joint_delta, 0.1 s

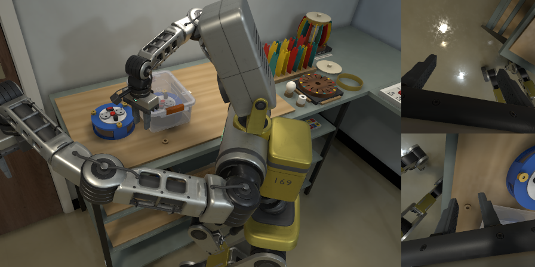R joints 123 33 -110 110 -64 81 4, 387 -104 975, 0 0 -100, 91 -41 0, 34. L joints 104 17 -83 42 91 -106 -7, 591 191 1031, 1 0 -100, -54 -84 -1, 100. Torso joints 332. Base. Camera 80 709 1705, 10 -74 -66, -98 -20 7

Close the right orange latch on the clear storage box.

R500503500501499500499500 L500497499497499500500500 B500500510
